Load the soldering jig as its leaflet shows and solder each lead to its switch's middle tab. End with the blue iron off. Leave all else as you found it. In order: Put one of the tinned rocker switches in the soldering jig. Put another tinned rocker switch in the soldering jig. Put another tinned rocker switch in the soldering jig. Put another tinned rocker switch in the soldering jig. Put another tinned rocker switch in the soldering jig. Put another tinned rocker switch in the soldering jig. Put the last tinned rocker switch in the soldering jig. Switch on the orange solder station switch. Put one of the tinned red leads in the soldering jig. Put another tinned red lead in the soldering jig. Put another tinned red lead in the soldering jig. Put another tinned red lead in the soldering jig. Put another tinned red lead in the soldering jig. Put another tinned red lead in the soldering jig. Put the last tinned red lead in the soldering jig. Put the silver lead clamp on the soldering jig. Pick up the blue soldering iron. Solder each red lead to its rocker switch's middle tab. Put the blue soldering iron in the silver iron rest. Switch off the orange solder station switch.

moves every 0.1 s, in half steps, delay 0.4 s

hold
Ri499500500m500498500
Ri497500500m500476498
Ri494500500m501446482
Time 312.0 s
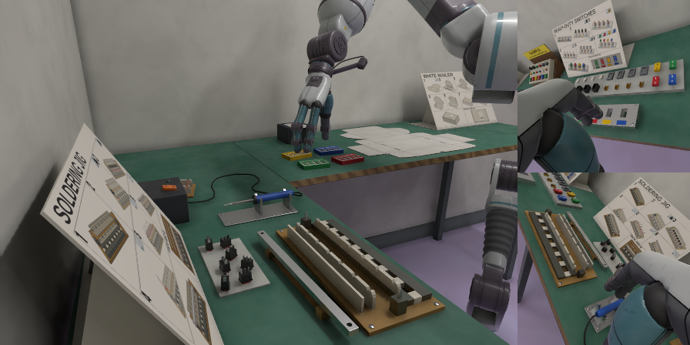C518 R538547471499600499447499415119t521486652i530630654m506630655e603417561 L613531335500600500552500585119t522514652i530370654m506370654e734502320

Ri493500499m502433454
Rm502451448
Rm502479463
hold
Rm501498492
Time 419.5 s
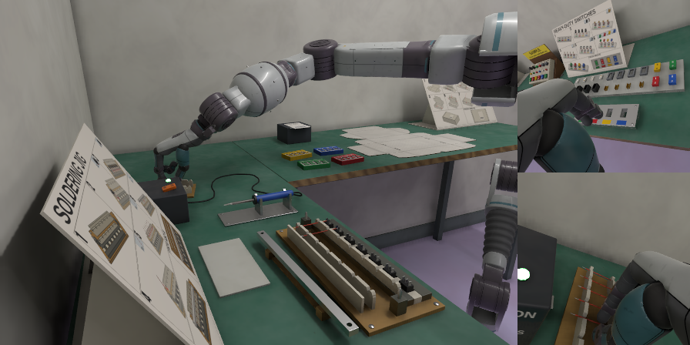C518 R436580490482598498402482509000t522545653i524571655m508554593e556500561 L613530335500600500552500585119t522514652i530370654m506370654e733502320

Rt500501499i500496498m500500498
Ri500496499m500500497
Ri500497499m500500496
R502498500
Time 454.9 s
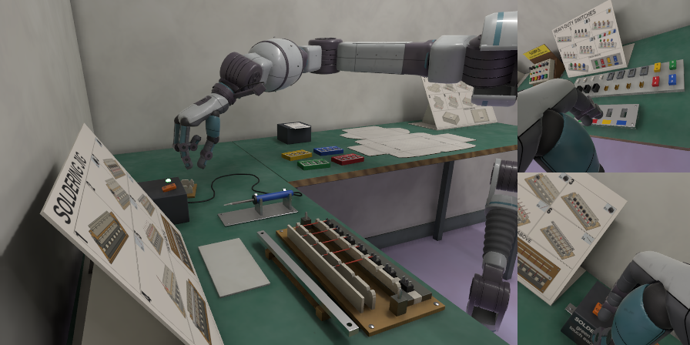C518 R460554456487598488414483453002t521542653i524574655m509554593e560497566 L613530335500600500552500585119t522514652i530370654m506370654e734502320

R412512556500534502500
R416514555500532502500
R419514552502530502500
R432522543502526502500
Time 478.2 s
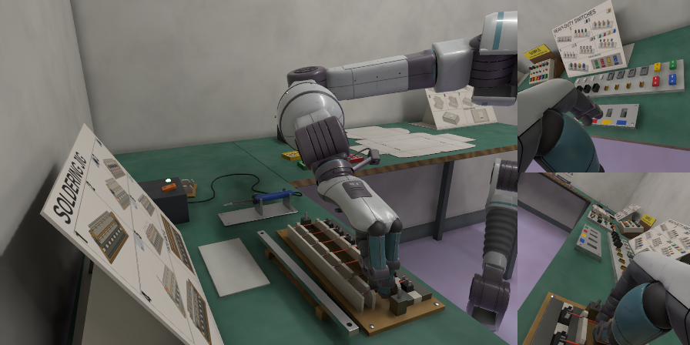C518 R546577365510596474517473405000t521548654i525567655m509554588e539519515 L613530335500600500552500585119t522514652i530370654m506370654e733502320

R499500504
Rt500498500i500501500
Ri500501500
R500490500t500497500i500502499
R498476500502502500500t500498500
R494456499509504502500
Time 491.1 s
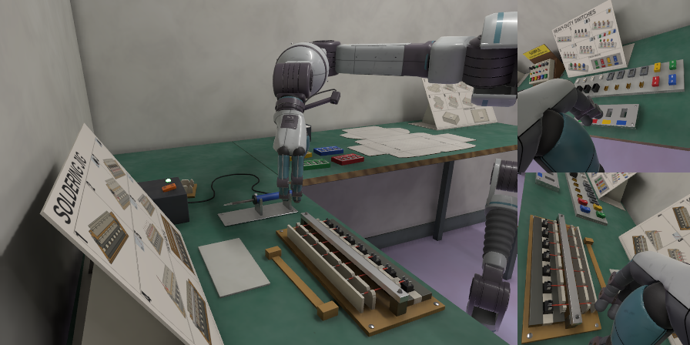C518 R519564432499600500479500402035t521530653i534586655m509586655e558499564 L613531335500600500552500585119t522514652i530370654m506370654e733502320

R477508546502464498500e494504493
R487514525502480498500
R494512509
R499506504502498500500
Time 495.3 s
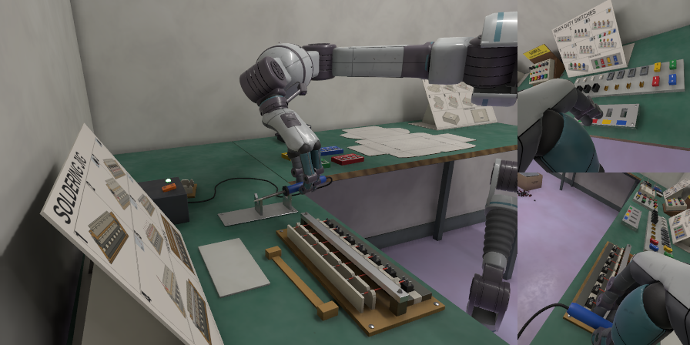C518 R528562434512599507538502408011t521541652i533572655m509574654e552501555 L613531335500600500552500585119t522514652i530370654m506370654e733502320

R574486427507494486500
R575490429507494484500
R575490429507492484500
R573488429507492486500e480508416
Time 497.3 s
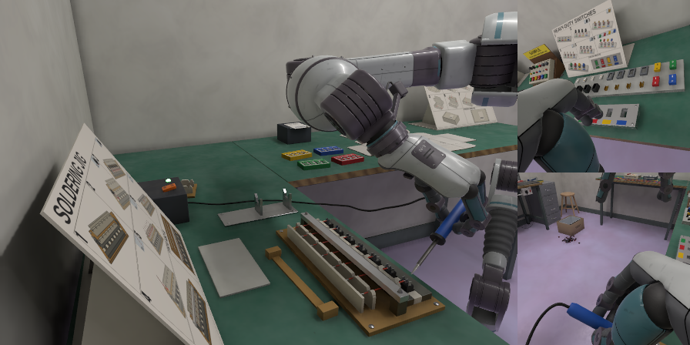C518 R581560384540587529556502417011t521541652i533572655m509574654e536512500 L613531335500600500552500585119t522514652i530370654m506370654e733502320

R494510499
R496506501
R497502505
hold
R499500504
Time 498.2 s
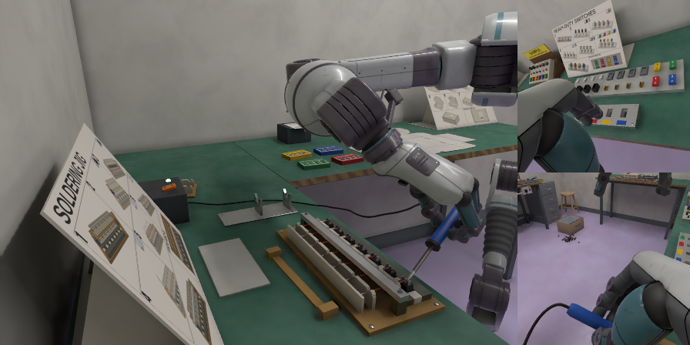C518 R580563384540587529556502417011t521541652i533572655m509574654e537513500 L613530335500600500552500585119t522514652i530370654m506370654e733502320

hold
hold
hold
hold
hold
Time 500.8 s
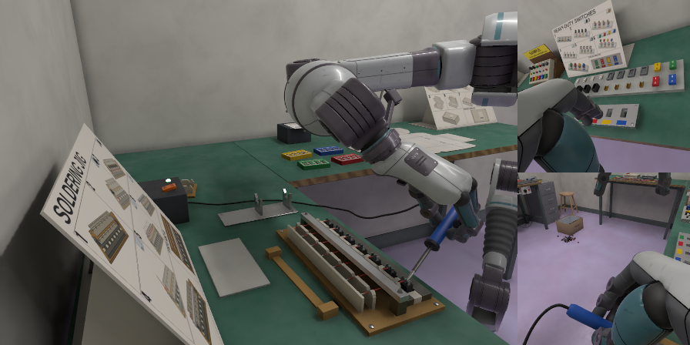C518 R579563384540587529555502417011t521541652i533572655m509574654e537513501 L613531335500600500552500585119t522514652i530370654m506370654e733502320

R508484498
R505484505
R503488512
R499494515e500490510
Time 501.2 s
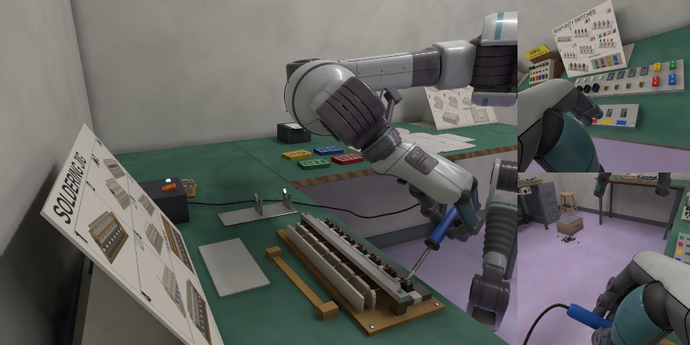C518 R580562384540587529555502417011t521541652i533572655m509574654e537513500 L613531335500600500552500585119t522514652i530370654m506370654e733502320

R497498513
R494498511
R495502513
R495502513
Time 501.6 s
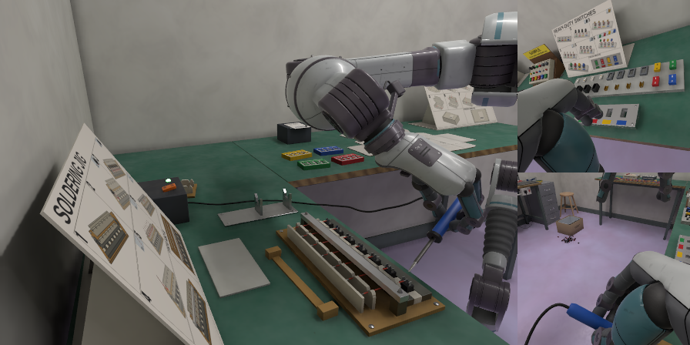C518 R581559385540587529555502417011t521541652i533572655m509574654e537512501 L613531335500600500552500585119t522514652i530370654m506370654e733502320

R495502513
R495500513
R494500511
R496500511
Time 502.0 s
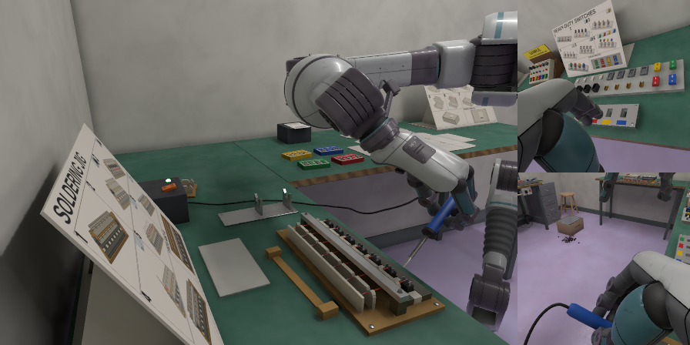C518 R580559388540587529555502417011t521541653i533572655m509574654e537511504 L613531335500600500552500585119t522514652i530370654m506370654e733502320

R496502511
R496502511
R497500507
hold
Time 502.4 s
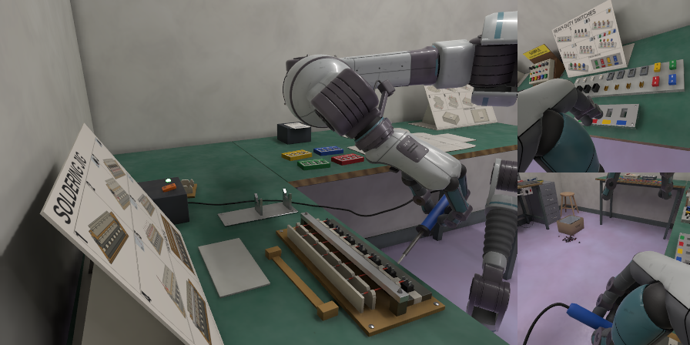C518 R579560391540587529555502416011t521541653i533572655m509574654e537511507 L613531335500600500552500585119t522514652i530370654m506370654e733502320

hold
hold
hold
hold
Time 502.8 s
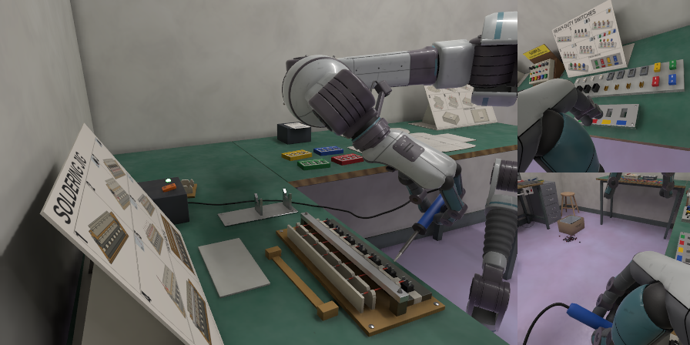C518 R578560393540587529555502417011t521541653i533572655m509573654e537511509 L613531335500600500552500585119t522514652i530370654m506370654e733502320

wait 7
R504500489
R508500478
R512500469
R513498466
R512498471
R509500476500500500500
R503504485
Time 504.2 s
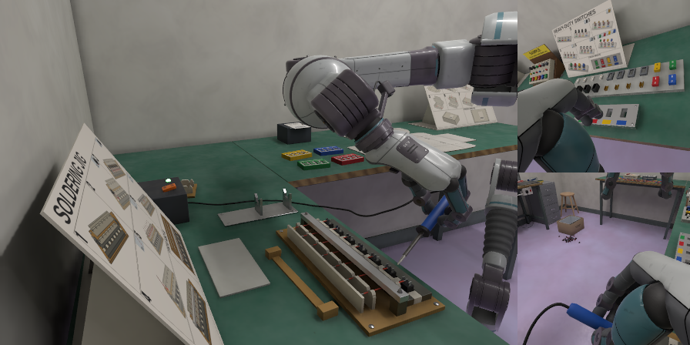C518 R579560390540587529555502417011t521541653i533572655m509573654e537511507 L613530335500600500552500585119t522514652i530370654m506370654e733502320

R498508492
R495510497e500496498
R496510499
R496508499
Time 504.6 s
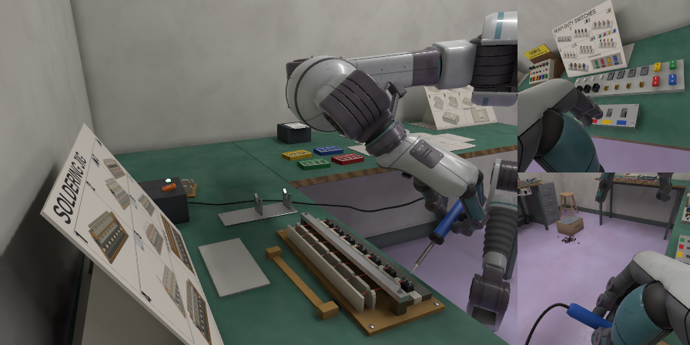C518 R581560384540587529555502417011t521541653i533572655m509574654e536512500 L613531335500600500552500585119t522514652i530370654m506370654e733502320

R498508500
R498504500
R498500502
R498500502
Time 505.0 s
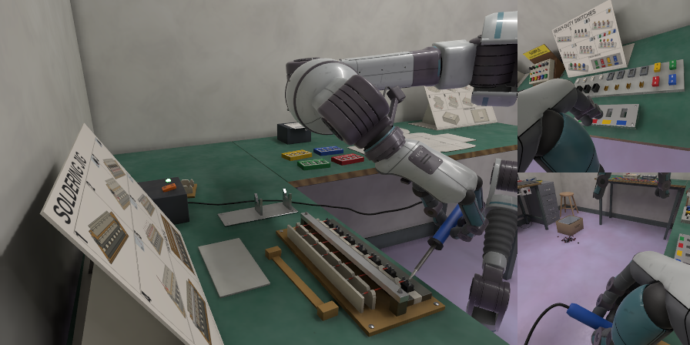C518 R580562383540587529555502417011t521541653i533572655m509573654e536512499 L613531335500600500552500585119t522514652i530370654m506370654e733502320

R499500504
R497500505
hold
hold
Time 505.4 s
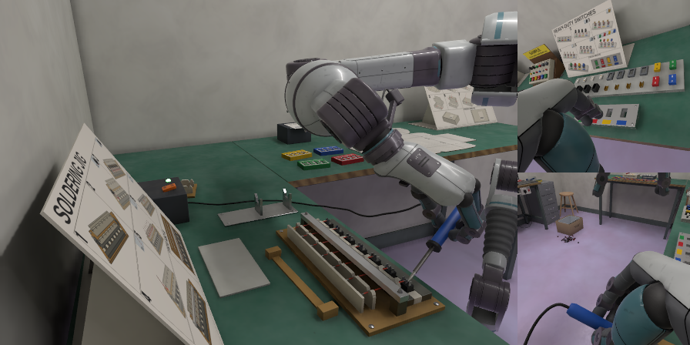C518 R580563383540587529555502417011t521541653i533572655m509573654e536512499 L613531335500600500552500585119t522514652i530370654m506370654e733502320

hold
hold
hold
hold
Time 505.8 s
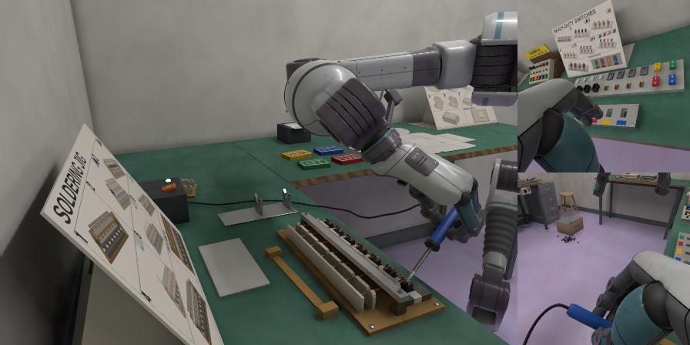C518 R580563384540587529555502417011t521541652i533572655m509574654e537512500 L613531335500600500552500585119t522514652i530370654m506370654e733502320

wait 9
R498500502
hold
hold
hold
hold
hold
hold
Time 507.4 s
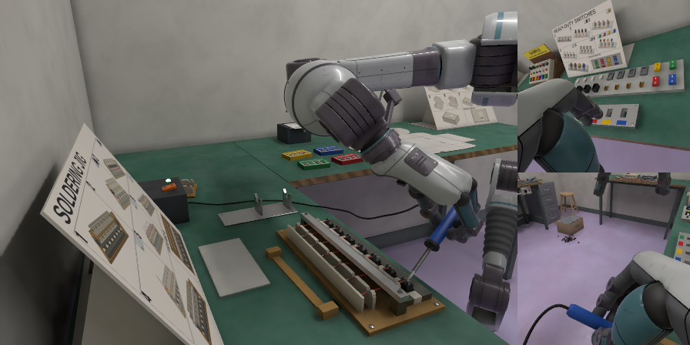C518 R579563384540587529555502417011t521541652i533572655m509574654e537512500 L613531335500600500552500585119t522514652i530370654m506370654e733502320

hold
hold
hold
Rt506530489i498484494
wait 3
R500498500
R503494497
R505490495
R506486499
R505484505
R502486510
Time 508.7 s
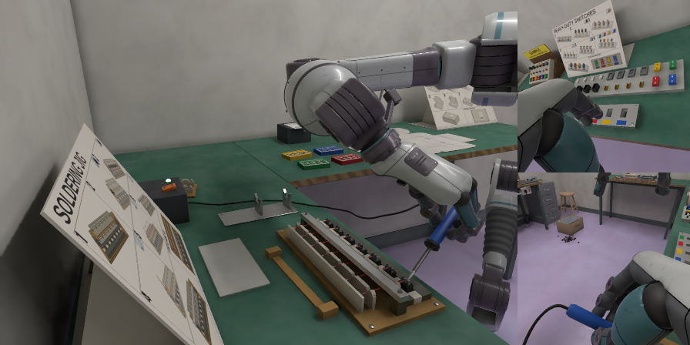C518 R579562384540587529555502417011t521541653i534572655m509574654e537512500 L613531335500600500552500585119t522514652i530370654m506370654e733502320

R499492513
R497496513
R495500513
R495500513
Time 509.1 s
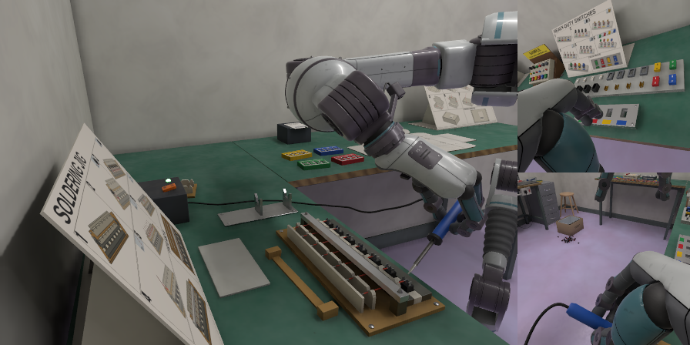C518 R581559385540587529555502417011t522541653i534572655m509573654e536511501 L613531335500600500552500585119t522514652i530370654m506370654e733502320

R495500513
R494500511
R494500511
R495502513
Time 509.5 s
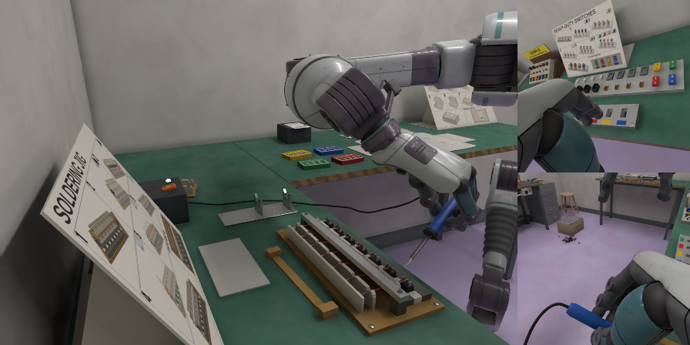C518 R580559387540587529555502417011t522541653i534572655m509573654e537511503 L613531335500600500552500585119t522514652i530370654m506370654e733502320

R497502513
R496500511
R496500511
hold
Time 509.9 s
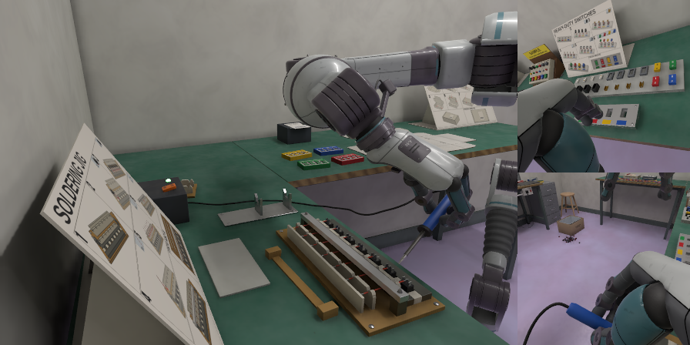C518 R579559390540587529555502417011t522541653i534572655m509573654e537511506 L613531335500600500552500585119t522514652i530370654m506370654e733502320

hold
hold
R499506496
R497510495
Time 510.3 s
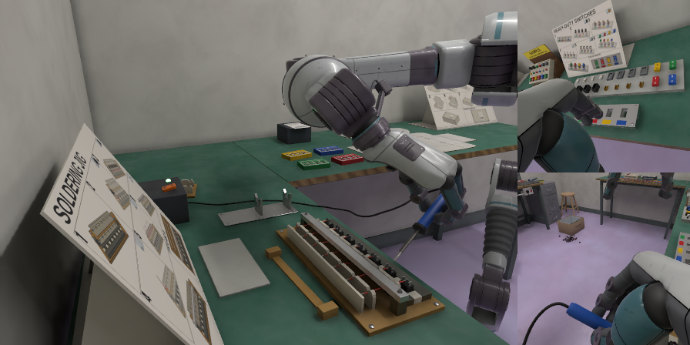C518 R578560392540587529555502417011t522541653i534572655m509573654e537511508 L613531335500600500552500585119t522514652i530370654m506370654e733502320

R497512495
R495510497
R496508499
hold
R498502502
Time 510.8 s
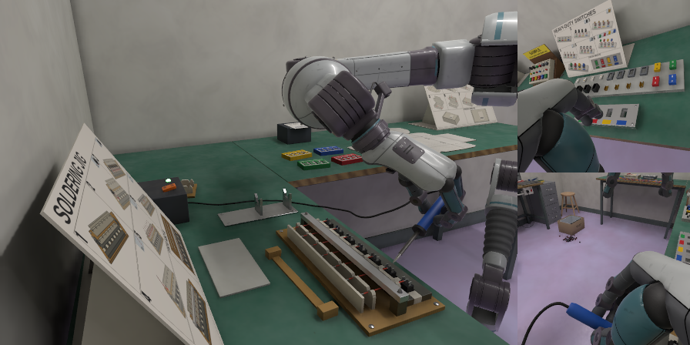C518 R577561392540587529555502417011t522541653i534572655m509573654e537512508 L613531335500600500552500585119t522514652i530370654m506370654e733502320

R497500505
R497500505
hold
R498500502
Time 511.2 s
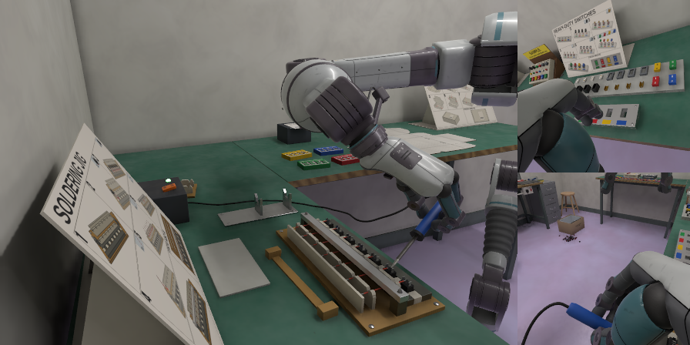C518 R577562391540587529555502417011t522541653i534572655m509573654e537512508 L613531335500600500552500585119t522514652i530370654m506370654e733502320

hold
hold
hold
hold
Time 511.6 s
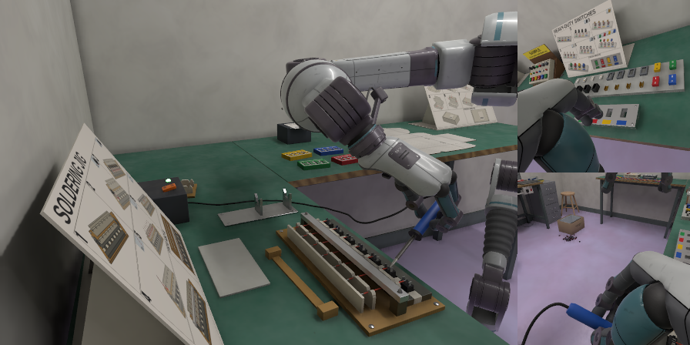C518 R576563392540587529555502417011t522541653i534572655m509573654e537512508 L613530335500600500552500585119t522514652i530370654m506370654e733502320

R500500500502500500500
Re499494496
hold
hold
hold
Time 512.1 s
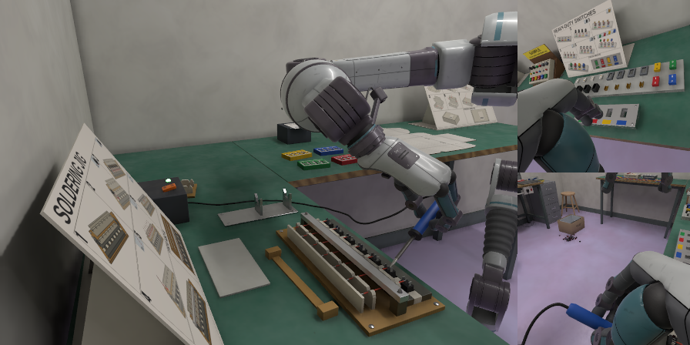C518 R576563392540587529555502417011t522541653i534572655m509573654e537512508 L613531335500600500552500585119t522514652i530370654m506370654e733502320

hold
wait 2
R500500502
hold
hold
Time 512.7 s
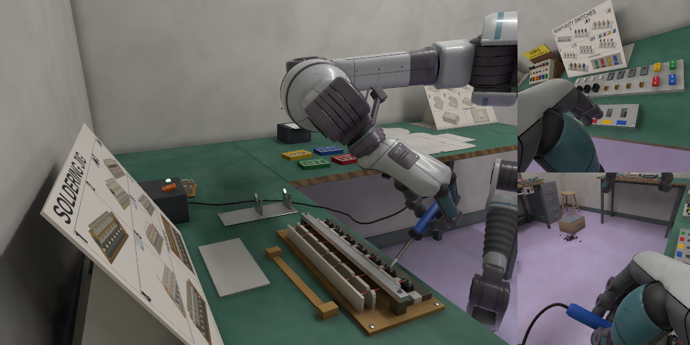C518 R576563392540587530555503417011t522541653i534572655m509573654e537511508 L613531335500600500552500585119t522514652i530370654m506370654e733502320

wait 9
R498500502
hold
hold
hold
hold
hold
hold
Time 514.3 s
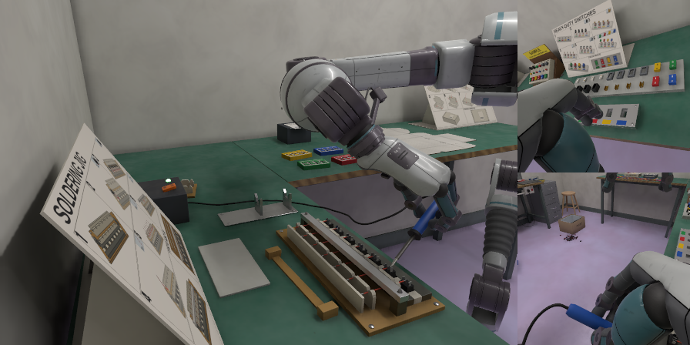C518 R576563393540587530556503417011t522541653i534572655m509573654e537511508 L613531335500600500552500585119t522514652i530370654m506370654e733502320

R500498500
R503492497
R509486494
R511484494
R511484494
R509490492
R508494488
R505498487
